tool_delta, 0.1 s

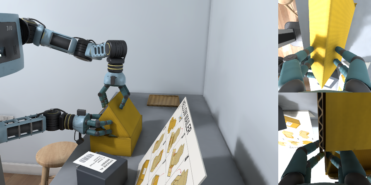R -111 382 844, 99 7 -9, 8 0 100, 0, tips 19 -8 130, 19 6 130, -19 7 130, -19 -6 130. L -99 324 931, -6 100 0, 99 6 -11, 52, tips 19 33 131, 19 -35 131, -19 -37 131, -19 32 131. Base. Camera 501, 0 28 96, 100 0 0

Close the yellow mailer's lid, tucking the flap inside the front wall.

R500500500500501499500t500512494i500478486m500479488r500523486 L501501503500500500481t500495499i500509498m500511498r500492499
